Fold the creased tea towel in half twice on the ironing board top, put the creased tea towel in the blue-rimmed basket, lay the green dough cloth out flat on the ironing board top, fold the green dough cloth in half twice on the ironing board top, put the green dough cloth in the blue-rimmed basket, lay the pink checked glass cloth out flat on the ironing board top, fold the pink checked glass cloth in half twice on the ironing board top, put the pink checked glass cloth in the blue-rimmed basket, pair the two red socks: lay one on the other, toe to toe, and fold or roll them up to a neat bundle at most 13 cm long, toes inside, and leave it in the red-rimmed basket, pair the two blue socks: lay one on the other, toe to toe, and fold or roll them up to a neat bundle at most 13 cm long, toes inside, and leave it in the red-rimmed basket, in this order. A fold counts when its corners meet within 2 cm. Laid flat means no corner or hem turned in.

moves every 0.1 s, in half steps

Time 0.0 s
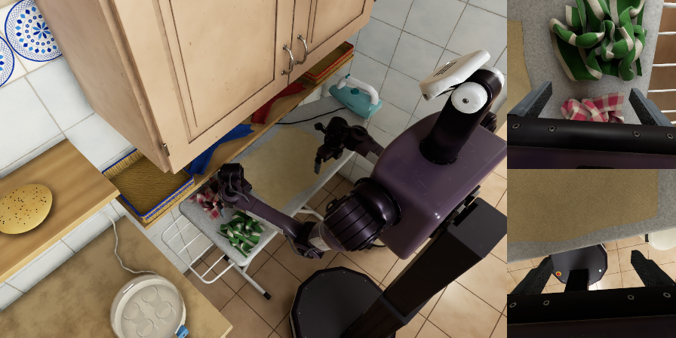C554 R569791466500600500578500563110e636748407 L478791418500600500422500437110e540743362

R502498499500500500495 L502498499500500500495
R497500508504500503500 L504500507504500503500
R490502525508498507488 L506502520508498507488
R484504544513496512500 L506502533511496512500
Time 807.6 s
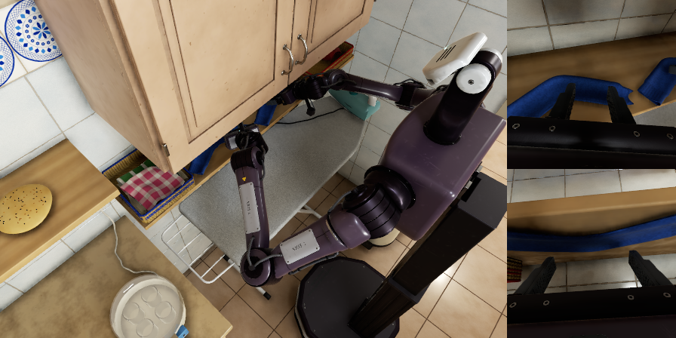C554 R517742517442562553432500427100e637720488 L475729459461552577589500545044e503716331

R481468458505500506474 L457504455497474499500
R469472444505500504500 L454508454500474500500
R462478434505500504490 L452508455500472500500
R460484435505500504500 L457508459499474498500
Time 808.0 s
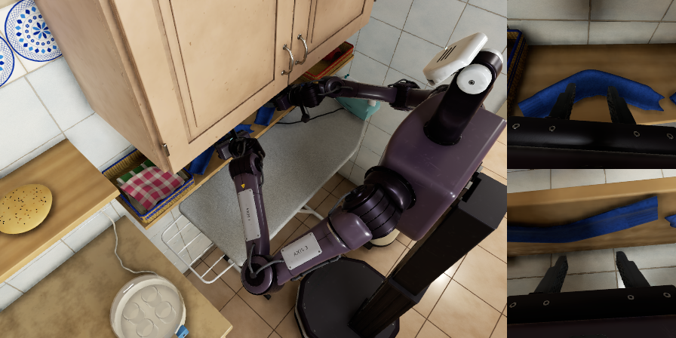C554 R510737504440558555432500426068e631720488 L465731449447552567578499562044e503715326

R460490439505500504493 L463506463497478499500
R461494441 L468506467497480499500
R464496442501500502493 L469506471497482499500
R462498443 L472506472496484497500
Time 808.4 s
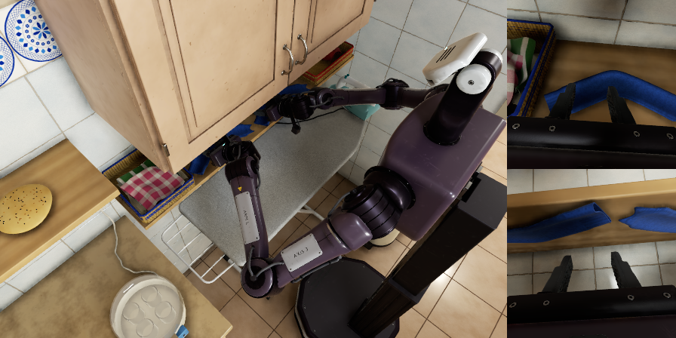C554 R501736491439556556432500427054e620717487 L456732442439554557568500573044e503714324

R460500444500500500494 L475506472498486496500
R458498443 L477508476499486498500e505508504
R458498443500500500496 L479508477497486499500
R464498451 L485504483497488499500
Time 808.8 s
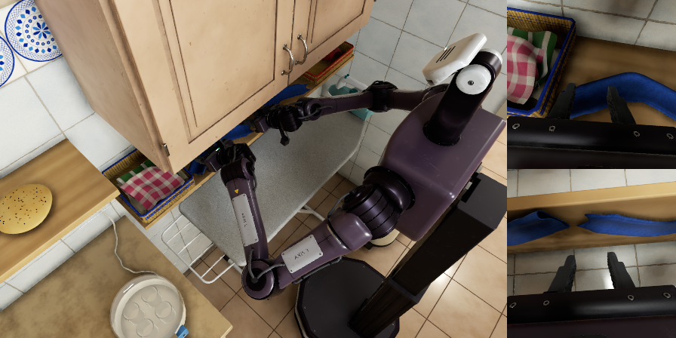C554 R490736479440556557432500427044e608716483 L451735437434556549560500580044e504715324

R475498464 L490500489499490498500
R488498481 L500500496499494498500
L504498500
L504496500
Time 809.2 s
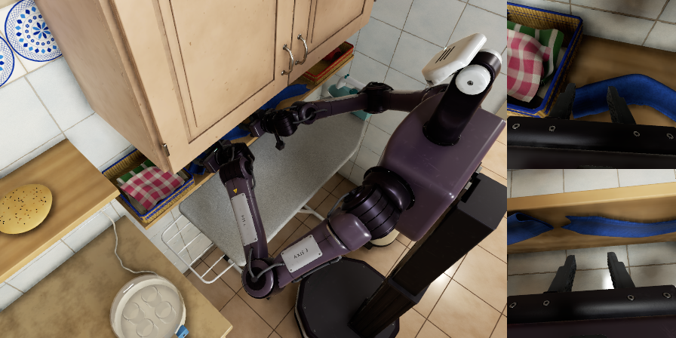C554 R487736475440556557432500427044e603715481 L449735436433557547557500582044e504715325

hold
hold
hold
R495510507495500494500 L495512507495498494500
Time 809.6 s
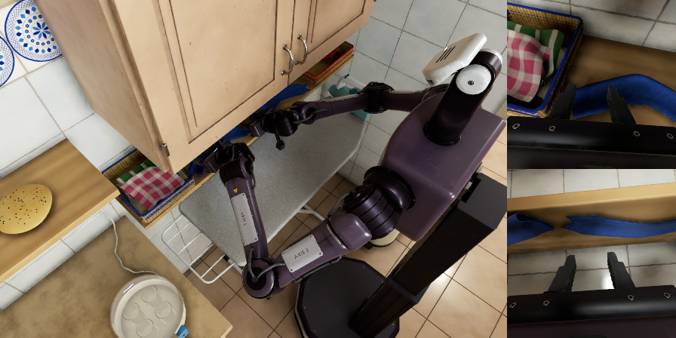C554 R487736475440557556432500427044e603715481 L449735436433558546557500582044e504715325

R489520514487500488500 L488528515491496487500
R490528516486500485500 L488534517490496485500
R494532514486500485500 L491534513490496485500
R496534509487500488500 L496534509491498487500
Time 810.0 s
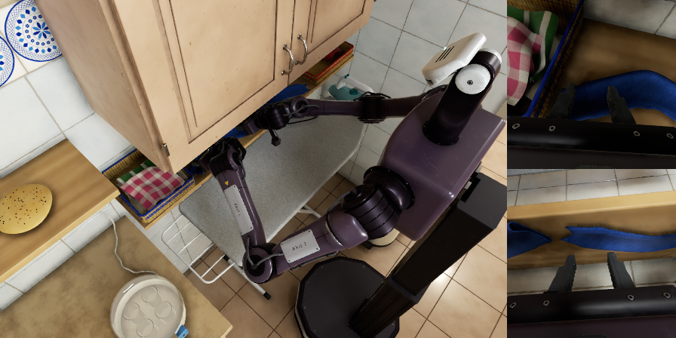C554 R484743479447569549432500427044e600720473 L446743439439569540554500584044e504720336

R497532504491500491500 L498532505493498490500
R502520499 L503520501
hold
hold
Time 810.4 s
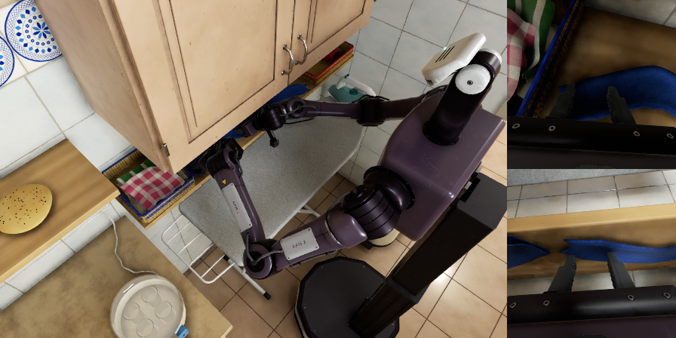C554 R484747479449572547432500427044e599721471 L445747440441572537554500584044e504720339

hold
hold
hold
R504498503 L503496501
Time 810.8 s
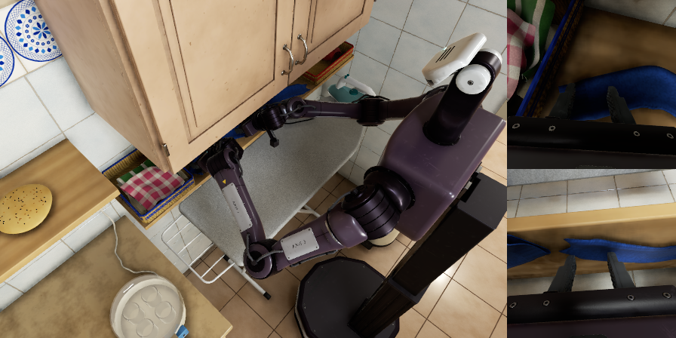C554 R484747479449572547432500427044e598721471 L445747440441572537554500584044e504720339

Re499502494 L503496501
hold
hold
R503498501
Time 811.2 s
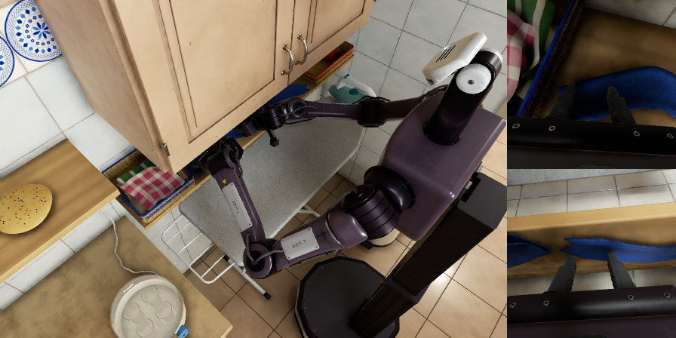C554 R484747479449572547432500427044e599722470 L445747440441572537554500584044e504720339

R503498501
R503500501
R504504500 L504500500
R504506500 L504502500
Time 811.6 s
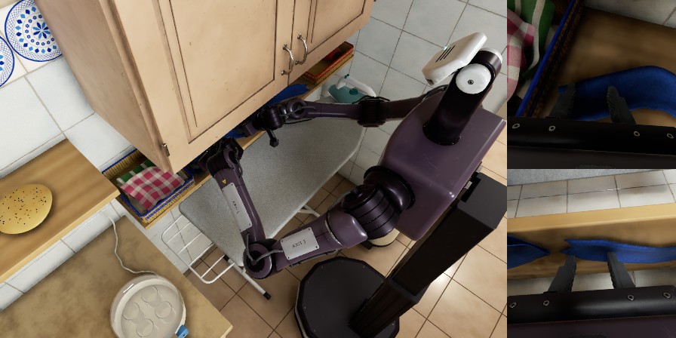C554 R484748479449572547432500427044e599722470 L445747440441572537554500584044e504720339

R504506498
R504506500
R504506500 L502500499
R504506500
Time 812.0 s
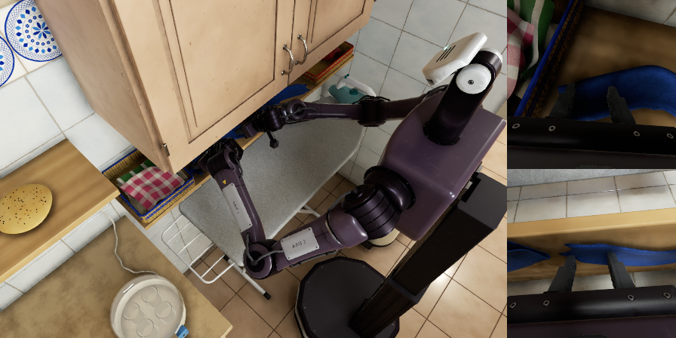C554 R484749479449572547432500427044e599722471 L445748440441572537554500584044e504720339

R504508500 L504500500
L504502500
hold
L502500499
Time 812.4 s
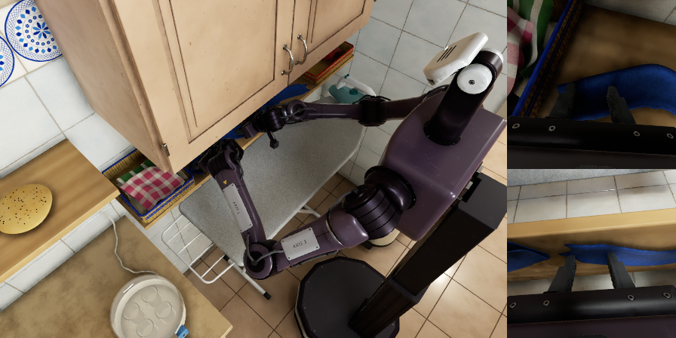C554 R484749479448571548432500427044e599721471 L446749440441572537554500584044e504720338

L502502499
L503502501
L503500501
L503502501
R504506500
hold
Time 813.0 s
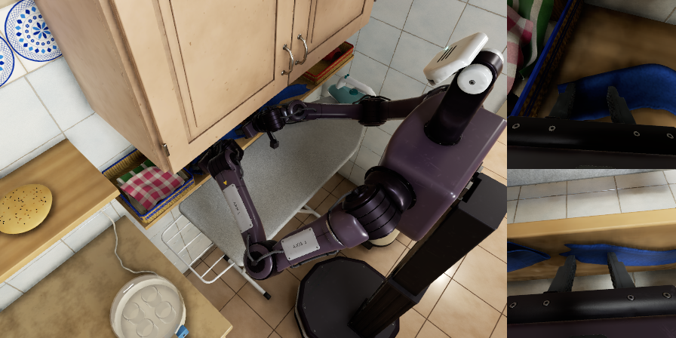C554 R484749479448571548432500427044e599721471 L446749440441571538554500584044e504720338

hold
R503506501499500498495 L503502501499502498495
hold
R504508500 L503504501500500500500
hold
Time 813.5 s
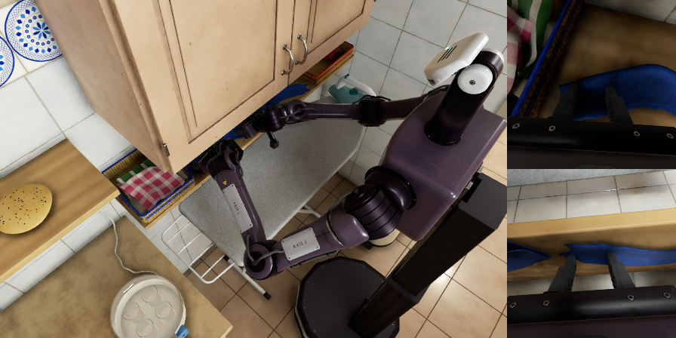C554 R484749479449571548432500427044e599721471 L445749440441572538554500584039e504720338

hold
R504506503
R503508501499500498496 L503504501499500498496
R502508499 L504504503
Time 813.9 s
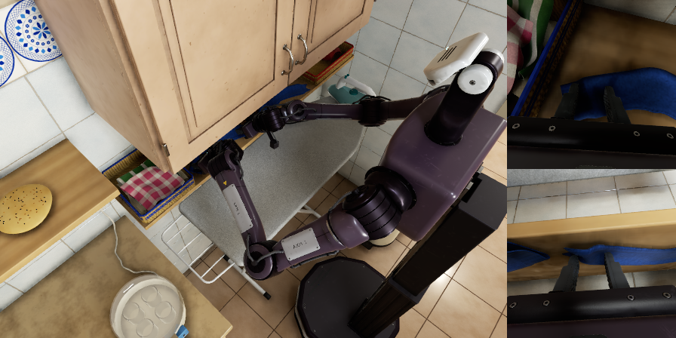C554 R484749479448571548432500427035e599721471 L445749440441572538554500584035e504720338

R501508497499500498495 L507504505500500500495
R498508496 L507504505
R498508496499500498495 L507502505497502499495
R498508496 L507504505
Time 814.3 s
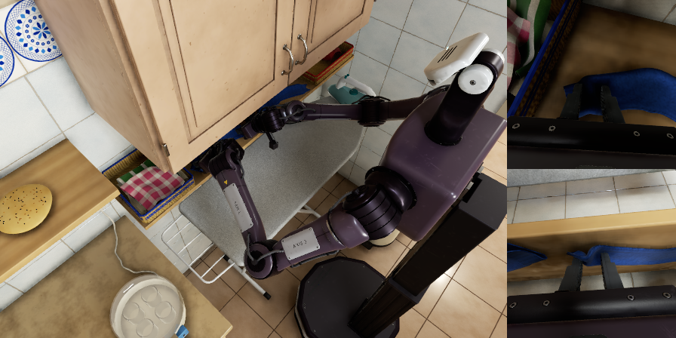C554 R483749478449571548432500427025e598721470 L446749441441572538554500584025e504720339

R499506498499500498496 L505504506500500500496
R500508496 L505502506
R500508496499500498496 L507502505500500500495
R498506496 L507504505
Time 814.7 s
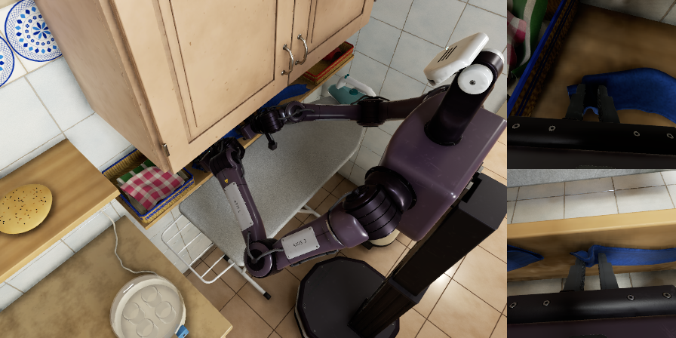C554 R482749477449572547432500427017e597721470 L447749442441571538554500584017e504720340

R499506498500500500495 L507504505499500498496
R498508496 L507502505
R501508497499500498497 L507504505499502498496
R501506497 L506504508
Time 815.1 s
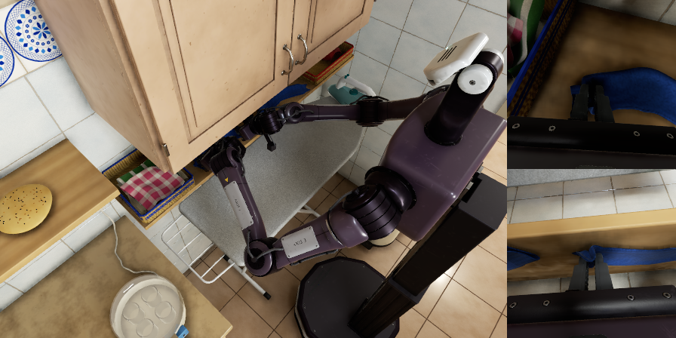C554 R481749476449571548432500427009e597720470 L447749443441572538554500584008e504720341

R500508496499498498495 L507504505500500500495
R498508496 L507504505
R500508496 L507504505
R500508496 L507504505
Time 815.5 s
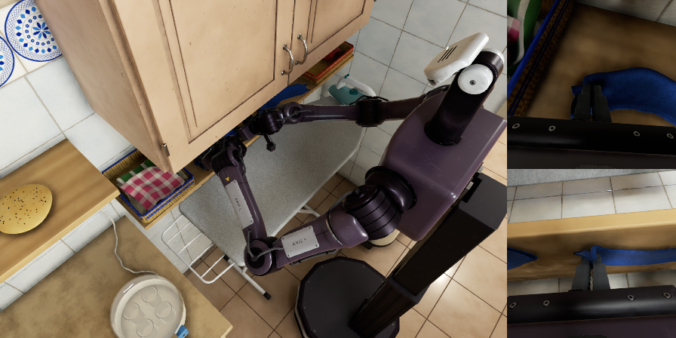C554 R481749476448571547432500426003e596720469 L448749444441571538554500584003e504720341

R498508496 L507504505
hold
hold
L503504501
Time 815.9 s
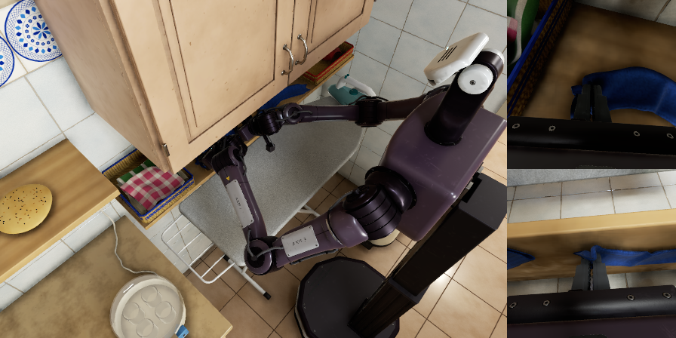C554 R480749475448571547432500426003e595720469 L448749444441571538554500584003e504720342

hold
hold
R504498500501500502500 L503494501501500502500
R504488500504500503500 L503484501503500505500
R503476501507500505500 L504474500505500509500
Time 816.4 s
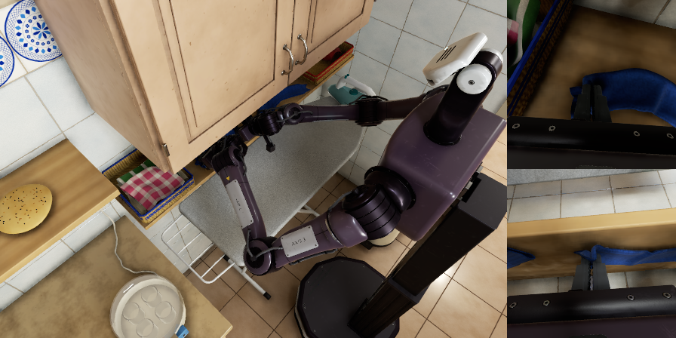C554 R480748475448570548432500426003e596720470 L448748444440570538554500584003e504720341

R505468502509500509500 L507468501505500511500
R509466504511500512500 L511466503508500512500
R513470509512500514500 L513466509510502515500
R518468518512500514500 L515466517511502517500
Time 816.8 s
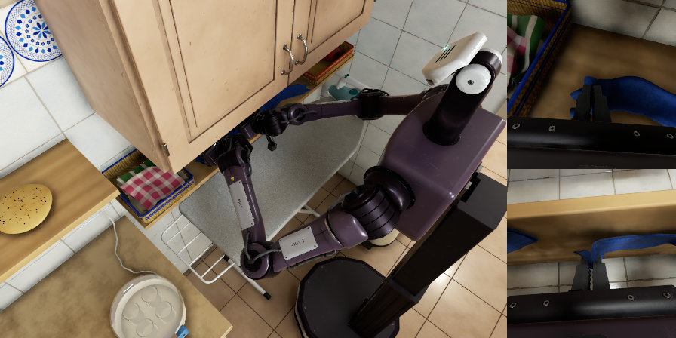C554 R481742476442561553432500426003e598716476 L449741445434562542554500584003e502717336

R522466525512500514500 L522466525511500517500
R528468533514500513500 L531468534511500517500
R535472538514500513500 L536470540511500517500
R538478539510500511500 L538476539508500512500
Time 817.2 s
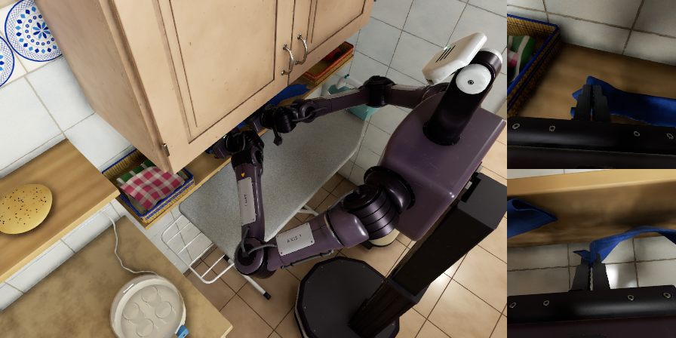C554 R486735483436549559433500426003e605710486 L455734452427550547554500584003e499711336

R539486541505500506500 L540484538504500507500
R538490539503500505500 L540490538502500504500
R540492538502500504500 L538492539
R541492540504502503500 L539492541501500502500
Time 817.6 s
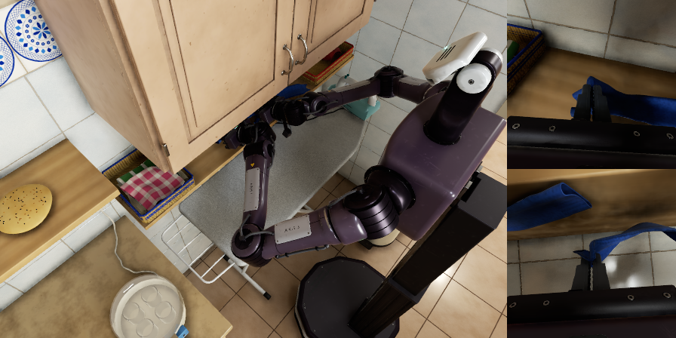C554 R495732492434545560433500426003e615706493 L463732461425546548554500584003e497710345

R541494540504502503500e542494517 L541492542502500504500
R540494543504500503500 L541494542
R541496542504500503500 L541496542
R541496540502500504500 L541496540501500502500
